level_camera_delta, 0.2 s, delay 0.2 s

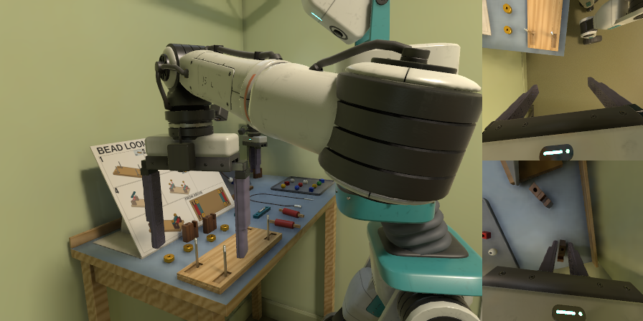R 55 320 1452, 0 100 1, -61 -1 80, 26. L -73 209 448, 0 100 0, 96 0 -29, 128. Base. Camera 358, -1 18 98, 100 4 0

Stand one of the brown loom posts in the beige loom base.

R500496498500500500475 B500500500
